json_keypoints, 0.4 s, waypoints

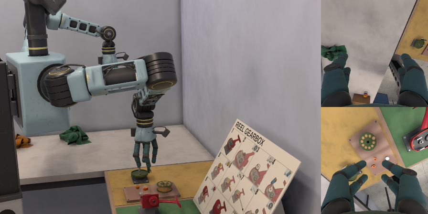R 386 -64 119, 0 0 -100, -70 -71 0, 33, tips 19 -25 131, 19 24 131, -19 24 131, -19 -24 131. L 426 410 330, 0 0 -100, 0 -100 0, 112, tips 19 66 131, 19 -66 131, -19 -66 131, -19 66 131. Base. Camera -215 -1522 679, 40 89 -22, 91 -42 -3
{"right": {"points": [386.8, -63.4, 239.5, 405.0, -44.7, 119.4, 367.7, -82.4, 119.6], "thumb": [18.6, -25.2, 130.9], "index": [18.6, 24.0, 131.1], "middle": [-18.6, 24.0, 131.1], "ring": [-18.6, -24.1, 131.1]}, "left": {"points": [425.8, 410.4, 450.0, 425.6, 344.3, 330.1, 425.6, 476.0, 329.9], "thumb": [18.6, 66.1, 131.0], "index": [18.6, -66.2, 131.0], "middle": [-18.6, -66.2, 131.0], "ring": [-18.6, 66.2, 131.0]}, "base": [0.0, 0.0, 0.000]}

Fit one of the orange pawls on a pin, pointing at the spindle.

{"right": {"points": [360.8, -57.8, 178.0, 365.8, -37.2, 58.1, 355.1, -77.2, 57.9], "thumb": [18.6, -20.8, 130.0], "index": [18.6, 17.7, 130.0], "middle": [-18.6, 17.7, 130.0], "ring": [-18.6, -17.7, 130.0]}, "left": {"points": [425.9, 410.2, 450.1, 425.9, 344.3, 330.2, 425.8, 476.0, 330.1]}, "base": [-0.1, -0.2, 0.000]}
